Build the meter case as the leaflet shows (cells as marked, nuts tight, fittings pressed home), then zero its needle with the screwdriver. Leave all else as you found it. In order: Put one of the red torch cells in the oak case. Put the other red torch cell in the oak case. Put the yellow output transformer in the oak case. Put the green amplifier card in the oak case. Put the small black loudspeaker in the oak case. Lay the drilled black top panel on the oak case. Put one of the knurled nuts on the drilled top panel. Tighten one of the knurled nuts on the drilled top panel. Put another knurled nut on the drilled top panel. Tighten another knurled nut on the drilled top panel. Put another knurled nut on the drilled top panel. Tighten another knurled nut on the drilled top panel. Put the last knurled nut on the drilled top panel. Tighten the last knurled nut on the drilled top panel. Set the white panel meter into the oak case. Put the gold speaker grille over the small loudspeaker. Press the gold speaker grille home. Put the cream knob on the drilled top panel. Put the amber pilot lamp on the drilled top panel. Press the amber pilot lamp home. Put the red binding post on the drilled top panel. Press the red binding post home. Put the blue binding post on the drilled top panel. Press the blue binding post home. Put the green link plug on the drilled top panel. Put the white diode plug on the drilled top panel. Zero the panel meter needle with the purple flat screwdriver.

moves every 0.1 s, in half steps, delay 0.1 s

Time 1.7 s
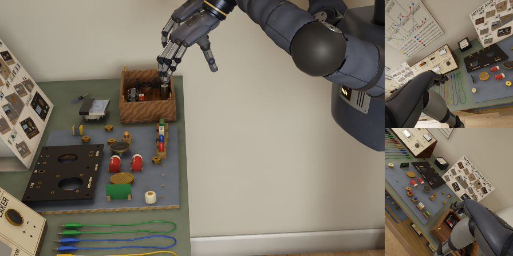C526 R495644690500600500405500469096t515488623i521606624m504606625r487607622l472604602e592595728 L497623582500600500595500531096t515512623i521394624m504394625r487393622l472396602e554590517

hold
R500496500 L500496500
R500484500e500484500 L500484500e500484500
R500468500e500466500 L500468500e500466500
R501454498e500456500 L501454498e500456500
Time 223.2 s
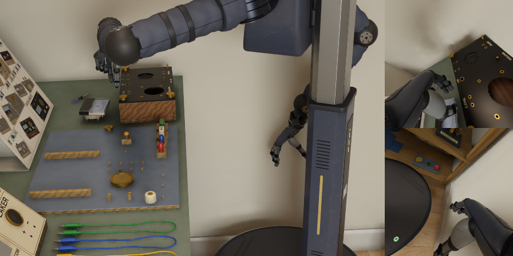C526 R584779757532594489411534532096t515488623i521606624m504606625r487607622l472604602e637661753 L438679711500600500528500404031t515476625i524430626m506430625r490459566l478461559e460617611

L493508398500476500500e550486420
L492510400498476499500
L493518411498478499500
L495526428500482500500
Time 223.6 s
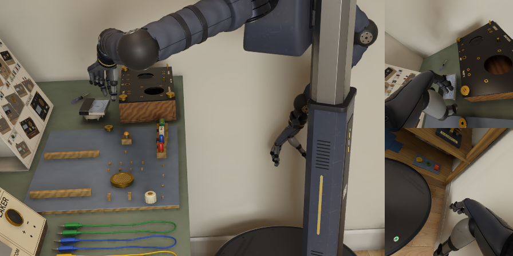C526 R584779757532594489411534532096t515488623i521606624m504606625r487607622l472604602e637661753 L436681689500600500545500411031t515476625i524430626m506430625r490459566l478461559e470614593

L496534456500490500500
L498536480
L498524496
L500508500
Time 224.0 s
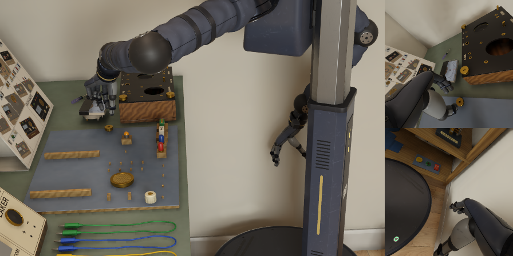C526 R584779757532594489411533532096t515488623i521606624m504606625r487607622l472604602e637661753 L435687679500600501553501415031t515476625i524430626m506430625r490459566l478461559e476614587

hold
hold
hold
L497520500
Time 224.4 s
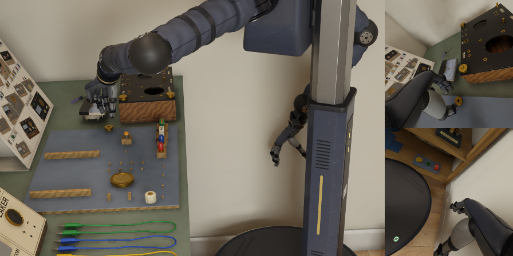C526 R584779757532594489411533532096t515488623i521606624m504606625r487607622l472604602e637661753 L435689678500600500553500415031t515476625i524430626m506430625r490459566l478461559e476614587

L497542500498500499500
L500548500
L499538502
L498532499
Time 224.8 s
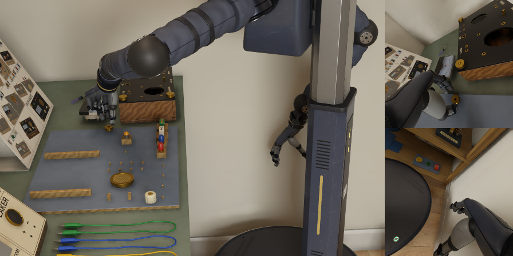C526 R584779757532594489411534532096t515488623i521606624m504606625r487607622l472604602e637661753 L435696679501600500553499415031t515476625i524430626m506430625r490459566l478461559e475618589

L500528500
L500518500
hold
L500500500
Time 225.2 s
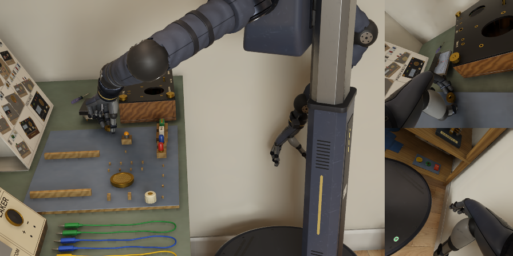C526 R584779757532594489411534532096t515488623i521606624m504606625r487607622l472604602e637661753 L435701679501600500553499415031t516477625i524430626m506430625r490459566l478461559e474619590

Lt499500500
Lt499495500i499505500m500504500
Lt500487500i499512500m500511500
Lm500512500
Lt500494499i500507499m500505500
